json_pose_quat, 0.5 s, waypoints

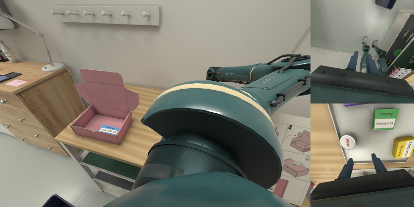R 24 -657 938, -1 20 -98, -96 -29 -5, 54. L 438 273 1022, -24 -2 -97, 8 -100 1, 26. Base. Head -66 39. Camera 64 -78 1401, 32 -71 -63, -91 -41 0
{"right": {"position": [0.024, -0.657, 0.938], "rotation": [0.078, -0.800, 0.591, 0.064], "gripper": 0.054}, "left": {"position": [0.438, 0.273, 1.022], "rotation": [0.008, 0.992, 0.037, -0.120], "gripper": 0.026}, "base": [0.000, 0.000, 0.000], "head": [-1.150, 0.680]}

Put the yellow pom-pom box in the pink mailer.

{"right": {"position": [-0.116, -0.688, 0.961], "rotation": [0.037, -0.798, 0.599, 0.059]}}
